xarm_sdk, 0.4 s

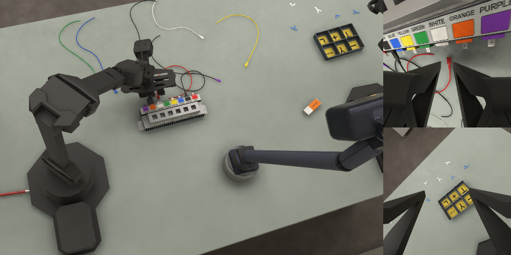R 310 -473 999, 62 1 -78, -43 -83 -36, 66. L 258 182 826, 5 -34 -94, 20 92 -33, 18. Camera -281 384 2057, 31 -21 -93, -25 -96 13
right.set_servo_cartesian([309.7, -473.1, 999.0, -155.5, -30.9, -40.5])
right.set_gripper_position(850)
left.set_servo_cartesian([258.2, 181.8, 825.6, -160.6, 6.4, 170.2])
left.set_gripper_position(238)

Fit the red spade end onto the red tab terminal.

right.set_servo_cartesian([309.8, -473.1, 999.1, -155.6, -31.0, -40.5])
left.set_servo_cartesian([257.0, 182.9, 821.3, -161.1, 4.2, 171.1])
left.set_gripper_position(161)
